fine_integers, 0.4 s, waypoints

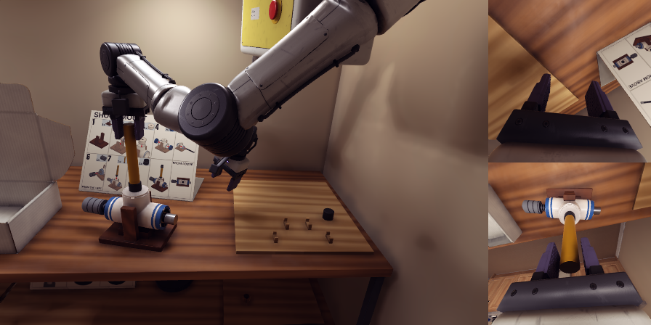R -382 107 309, 0 -1 -100, 95 -31 0, 38. L -118 150 129, -18 28 -94, -50 80 34, 60. Base. Camera -355 -631 539, 33 86 -39, 94 -34 6
-38171,10738,30912,25383,18456,-73,3774,-11768,14975,12910,8301,-28888,-4983,6023,0,0,0

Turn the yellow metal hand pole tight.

-38133,10720,30943,25178,18742,-56,3174,-11759,14969,12917,8301,-28887,-4979,6023,-9,3,-1
